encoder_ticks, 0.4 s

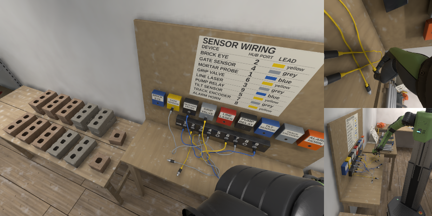R joints -51 48 70 -50 87, -57 -643 875, -59 -17 -79, 34 -94 -5, 2, tips 14 36 123, 16 61 125, 7 45 62, -10 43 56. Torso joints 918. Base. Head -34 46. Camera 117 -46 1674, 58 -39 -72, -56 -83 0
1466,2599,2846,1484,3036,2,14,36,123,16,61,125,7,45,62,-10,43,56,918,0,0,2048,1658,2570

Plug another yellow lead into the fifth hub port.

1404,2657,3018,1458,2945,0,17,57,115,20,40,116,7,45,63,-10,43,56,918,0,0,2048,1658,2570
